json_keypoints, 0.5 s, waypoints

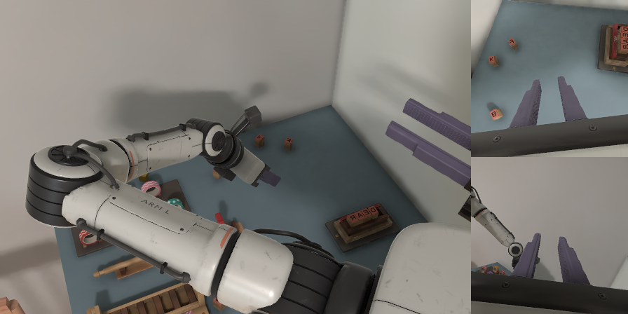R 321 191 458, 25 96 14, 93 -28 23, 32. L 451 438 100, 52 -26 -81, -42 -91 1, 32. Camera -224 171 938, 61 31 -73, 42 -91 -4
{"right": {"points": [291.3, 76.3, 441.2, 297.1, 198.5, 451.9, 345.9, 183.9, 464.2]}, "left": {"points": [388.7, 468.5, 197.6, 440.4, 414.4, 100.3, 462.2, 461.2, 99.6]}}

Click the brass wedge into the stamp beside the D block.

{"right": {"points": [291.0, 76.6, 441.3, 296.6, 198.9, 451.9, 346.0, 184.1, 464.3]}, "left": {"points": [355.7, 647.2, 192.1, 419.1, 611.4, 93.3, 426.7, 662.5, 93.2]}}
